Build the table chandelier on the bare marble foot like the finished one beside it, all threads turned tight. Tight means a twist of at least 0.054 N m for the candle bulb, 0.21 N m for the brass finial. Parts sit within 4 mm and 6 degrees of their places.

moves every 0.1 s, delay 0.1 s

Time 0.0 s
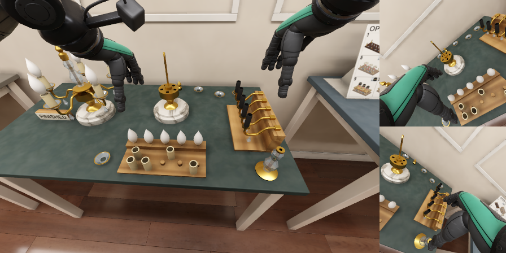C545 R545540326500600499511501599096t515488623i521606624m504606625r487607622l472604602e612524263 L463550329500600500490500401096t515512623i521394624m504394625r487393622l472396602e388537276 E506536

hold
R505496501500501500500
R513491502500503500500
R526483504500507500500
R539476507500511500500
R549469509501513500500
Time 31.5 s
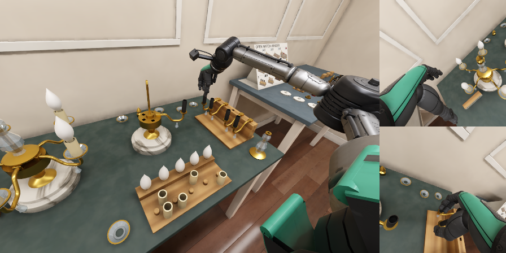C539 R523573405499600502487498599040t515519625i524574625m507574625r490540566l479539560e586532316 L366513277500600500538500407096t515512623i521394624m504394625r487393622l472396602e383526199 E466532

R515510511499536499500
R515510512499537500500
R514510512499537500500
R514510512498536500500
R514510511498535500500e466497511
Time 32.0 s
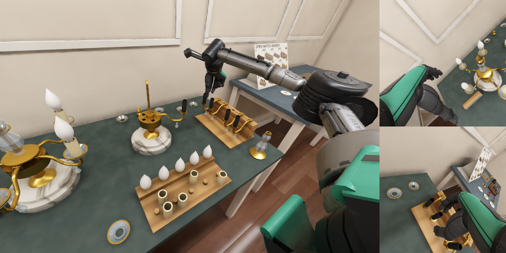C539 R531578411500600501549499587040t515519625i524574625m507574625r490540566l479539560e576532322 L366513277500600500538500407096t515512623i521394624m504394625r487393622l472396602e383526199 E466532

R512509509499530500500e468499510
R509505507500523500500e473501508
R506505504500516500500e479503506
R504502503500511500500
hold
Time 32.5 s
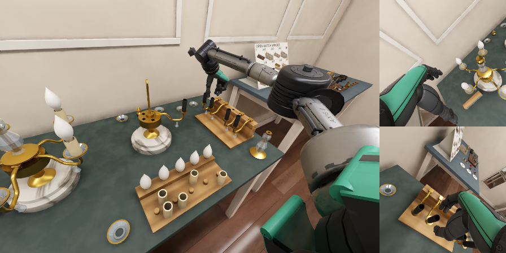C539 R536582414500600500581500558040t515519625i524574625m507574625r490540566l479539560e562532326 L366512277500600500538500407096t515512623i521394624m504394625r487393622l472396602e383526199 E466532

hold
hold
R502508501t500504500i500498500m499497500
R502517501t500506500i500496500m499495500
R502524501i500496500m500495500
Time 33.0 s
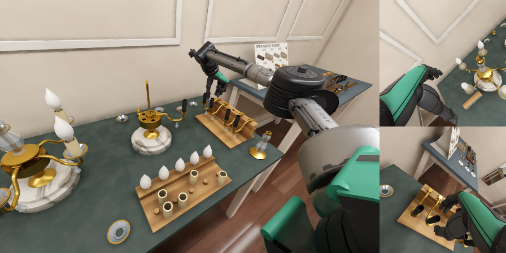C539 R537584415500600500583500556037t515521625i524573625m506572625r490540566l479539560e560533327 L366512277500600500538500407096t515512623i521394624m504394625r487393622l472396602e383526200 E466532

R501524501i500496500
R500519500t500504499i500499500m500498499
R500512499t500501500i500499500m500499500
R500506499i500499500m500501500
R500502500t500499500m500501500
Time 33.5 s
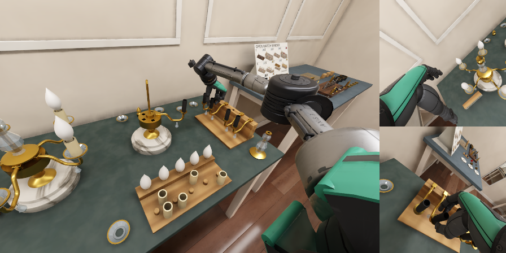C539 R537594415500600500583500556027t515526624i524569625m506568625r490540566l479539560e559537327 L366512277500600500538500407096t515512623i521394624m504394625r487393622l472396602e383526199 E466532

Rt500499500
hold
Rt500503500i500498500m500498500
R499499500t500505500i500496500m500496500
R499498500t500505500i500496500m500496500
Rt500505500i500496500m500496500
Rt500504500i500496500m500496500
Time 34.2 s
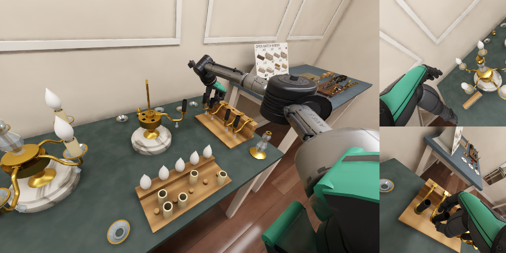C539 R537594415500600500583500556020t515530624i524565625m506565625r490540566l479539560e559537327 L366512277500600500538500407096t515512623i521394624m504394625r487393622l472396602e383526199 E466532

Rt500504500i500496500m500496500
Rt500499500i500496500m500496500
Ri500495500m500501500
R500500499501500499500t500505499i499499500m500499500
R499499499502500496500t501513497i499498499m500496498r500500498l500500498
